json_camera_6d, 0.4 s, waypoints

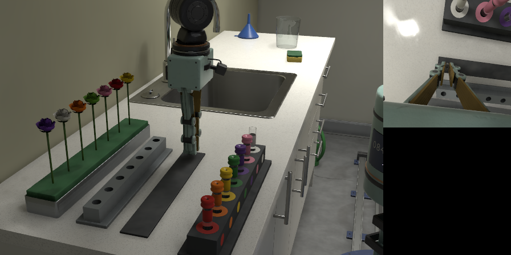R -1 42 1275, 0 93 38, -31 36 -88, 13. Base. Camera 562, 0 -93 -38
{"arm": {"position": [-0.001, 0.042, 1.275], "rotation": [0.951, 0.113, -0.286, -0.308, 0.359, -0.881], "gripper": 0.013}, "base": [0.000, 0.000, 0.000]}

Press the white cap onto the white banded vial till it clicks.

{"arm": {"position": [0.056, -0.010, 1.231], "rotation": [0.950, 0.116, -0.289, -0.312, 0.357, -0.881], "gripper": 0.007}, "base": [0.000, 0.000, 0.000]}
